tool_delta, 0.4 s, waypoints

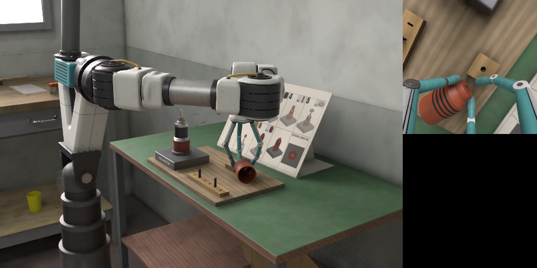R 127 555 1475, 0 100 1, 83 0 56, 36, tips 0 -27 199, 16 9 197, -23 16 199. Camera 1424, 0 30 96, 100 0 0

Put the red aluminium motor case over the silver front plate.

R468481459500500500485t500507499i500500500m507490498
